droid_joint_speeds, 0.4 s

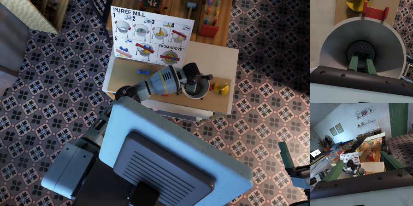R joints 32 63 47 127 -78 63 6, 416 -389 497, 83 55 -7, 54 -83 -14, 110. L joints 94 -5 -67 50 -115 83 -32, 599 -66 74, 4 -23 -97, -99 -15 0, 18. Torso joints 422. Base. Camera 265 27 1073, 17 7 -98, 38 -93 0

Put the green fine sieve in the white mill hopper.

[0.00, 0.00, 0.00, 0.00, 0.00, 0.00, 0.00, 0.00, -0.01, 0.00, -0.01, -0.01, 0.00, -0.02, -0.01, 1.00, 0.000, 0.000, 0.000, 0.000]
